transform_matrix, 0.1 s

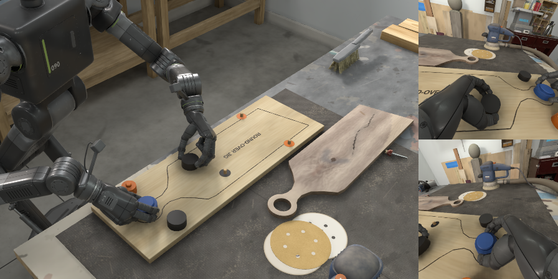R 512 -262 48, 24 66 -71, 94 -34 0, 49, tips 15 13 124, 23 78 126, 6 77 126, -10 43 56, -22 42 51. L 532 -55 48, -6 -70 -71, -100 9 0, 43, tips 16 -15 124, 24 -74 125, 6 -73 125, -10 -43 56, -22 -42 51. Base. Camera 1036 -950 977, -34 69 -64, 89 45 0
right matrix: 0.243 0.940 0.240 0.512 0.671 -0.342 0.658 -0.262 0.701 0.001 -0.713 0.048; gripper: 0.049; thumb: 0.015 0.013 0.124; index: 0.023 0.078 0.126; middle: 0.006 0.077 0.126; ring: -0.010 0.043 0.056; little: -0.022 0.042 0.051
left matrix: -0.066 -0.996 -0.062 0.532 -0.706 0.091 -0.702 -0.055 0.705 -0.002 -0.709 0.048; gripper: 0.043; thumb: 0.016 -0.015 0.124; index: 0.024 -0.074 0.125; middle: 0.006 -0.073 0.125; ring: -0.010 -0.043 0.056; little: -0.022 -0.042 0.051
base: 0.000 0.000 0.000

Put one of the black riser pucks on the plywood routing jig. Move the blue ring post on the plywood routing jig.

right matrix: 0.243 0.940 0.240 0.512 0.671 -0.342 0.658 -0.262 0.700 0.001 -0.714 0.043; gripper: 0.035; thumb: 0.016 0.024 0.123; index: 0.023 0.072 0.125; middle: 0.006 0.071 0.124; little: -0.021 0.041 0.052
left matrix: -0.066 -0.996 -0.062 0.532 -0.706 0.090 -0.703 -0.054 0.705 -0.003 -0.709 0.043; gripper: 0.029; thumb: 0.017 -0.026 0.123; index: 0.023 -0.068 0.125; middle: 0.006 -0.068 0.124
